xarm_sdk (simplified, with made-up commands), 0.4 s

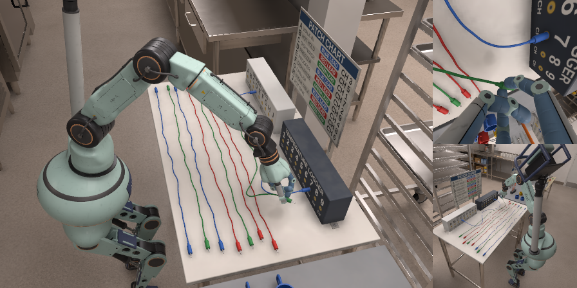R 528 -356 89, 31 -30 -90, 65 -62 44, 17, tips 0 28 102, 11 1 143, -11 1 143. Base. Camera 131 -1050 1037, 18 71 -68, 97 -24 0
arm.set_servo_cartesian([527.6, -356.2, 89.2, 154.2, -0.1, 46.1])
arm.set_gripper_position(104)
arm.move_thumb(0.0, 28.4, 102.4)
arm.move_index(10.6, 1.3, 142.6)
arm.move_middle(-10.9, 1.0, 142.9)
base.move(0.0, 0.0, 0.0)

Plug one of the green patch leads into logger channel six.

arm.set_servo_cartesian([537.3, -319.6, 89.2, 154.5, 0.0, 64.2])
arm.set_gripper_position(14)
arm.move_thumb(0.0, 28.3, 102.5)
arm.move_index(-7.5, -0.1, 132.5)
arm.move_middle(6.4, -1.5, 133.0)
